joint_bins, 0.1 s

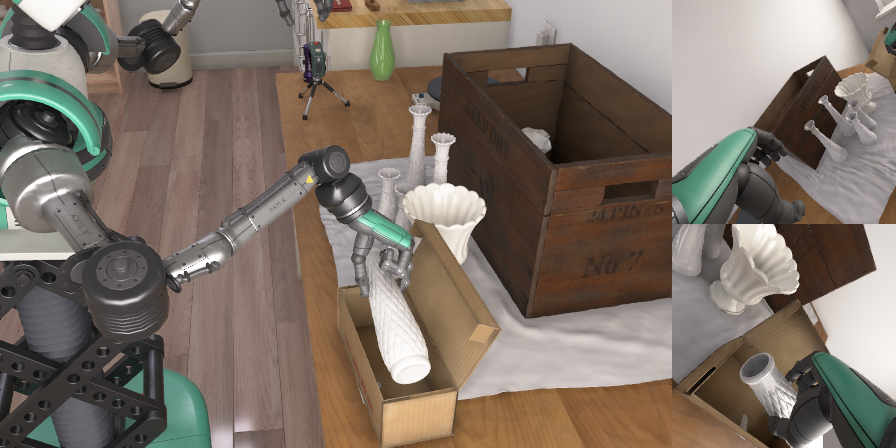R joints 58 64 -49 108 45 -83 28, 536 -350 152, -11 -33 -94, 99 2 -12, 25, tips 14 19 124, 15 74 125, 6 45 63, -10 43 56, -22 42 51. L joints 58 49 -7 107 72 -90 -7, 538 276 381, 27 -8 -96, -78 56 -27, 63, tips 15 -8 124, 21 -85 126, 4 -86 125, -12 -86 122, -28 -88 109. Torso joints 230. Camera 274 -1199 858, 18 81 -55, 98 -22 0

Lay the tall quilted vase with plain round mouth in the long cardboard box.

123 127 126 126 124 133 130 27 128 128 128 128 128 128 128 128 128 128 128 128 128 128 128 128 128 128 128 128 128 128 167 128 128 128 128 128 128 128 128 128 128 128 128 128 128 128 128
